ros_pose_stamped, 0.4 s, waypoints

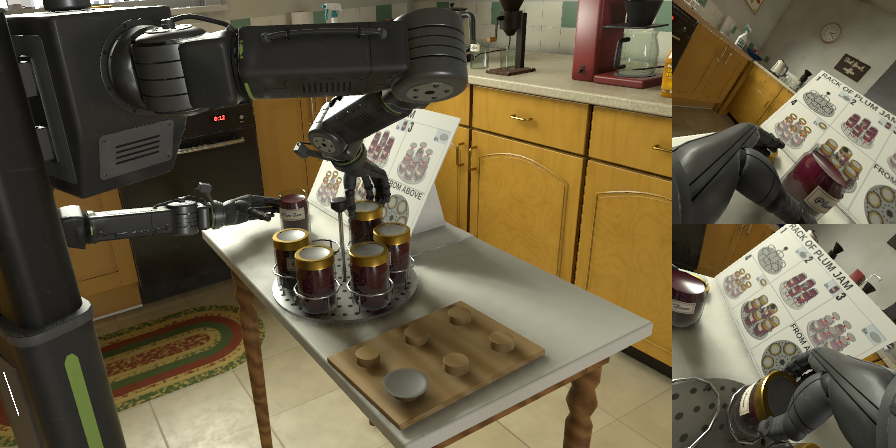R 452 -181 122, -1 -2 -100, 99 13 -2, 59, tips 14 6 105, 18 76 106, 3 78 106, -10 74 103, -23 74 92. L 465 93 56, 49 -85 -18, -87 -50 0, 81, tips 13 11 103, 17 -86 105, 3 -90 105, -10 -90 102, -24 -88 86. Base. Camera -354 -848 532, 68 62 -39, 65 -75 -7
right_pose: {position: {x: 0.4524, y: -0.1813, z: 0.1223}, orientation: {x: 0.661, y: 0.750, z: -0.013, w: 0.002}}
right_gripper: {position: 0.0590}
right_thumb: {thumb_x: 0.0137, thumb_y: 0.0056, thumb_z: 0.1047}
right_index: {index_x: 0.0178, index_y: 0.0764, index_z: 0.1055}
right_middle: {middle_x: 0.0034, middle_y: 0.0781, middle_z: 0.1055}
right_ring: {ring_x: -0.0104, ring_y: 0.0740, ring_z: 0.1025}
right_little: {little_x: -0.0235, little_y: 0.0740, little_z: 0.0917}
left_pose: {position: {x: 0.4653, y: 0.0929, z: 0.0557}, orientation: {x: 0.663, y: -0.385, z: 0.556, w: 0.320}}
left_gripper: {position: 0.0806}
left_thumb: {thumb_x: 0.0128, thumb_y: 0.0109, thumb_z: 0.1031}
left_index: {index_x: 0.0174, index_y: -0.0855, index_z: 0.1054}
left_middle: {middle_x: 0.0028, middle_y: -0.0901, middle_z: 0.1051}
left_ring: {ring_x: -0.0102, ring_y: -0.0899, ring_z: 0.1019}
left_little: {little_x: -0.0235, little_y: -0.0882, little_z: 0.0855}
base: {forward: 0.0000, left: 0.0000, turn_left: 0.000}

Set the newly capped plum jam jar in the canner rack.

right_pose: {position: {x: 0.4516, y: -0.1812, z: 0.1105}, orientation: {x: 0.661, y: 0.750, z: -0.013, w: 0.002}}
right_gripper: {position: 0.0437}
right_thumb: {thumb_x: 0.0156, thumb_y: 0.0437, thumb_z: 0.0957}
right_index: {index_x: 0.0167, index_y: 0.0557, index_z: 0.1044}
right_middle: {middle_x: 0.0048, middle_y: 0.0649, middle_z: 0.1043}
right_ring: {ring_x: -0.0097, ring_y: 0.0684, ring_z: 0.1023}
right_little: {little_x: -0.0234, little_y: 0.0742, little_z: 0.0919}
left_pose: {position: {x: 0.4652, y: 0.0929, z: 0.0558}, orientation: {x: 0.663, y: -0.385, z: 0.556, w: 0.320}}
left_thumb: {thumb_x: 0.0125, thumb_y: 0.0113, thumb_z: 0.1032}
left_index: {index_x: 0.0175, index_y: -0.0890, index_z: 0.1036}
left_middle: {middle_x: 0.0029, middle_y: -0.0902, middle_z: 0.1050}
left_little: {little_x: -0.0241, little_y: -0.0891, little_z: 0.0849}
base: {forward: 0.0000, left: 0.0001, turn_left: 0.000}
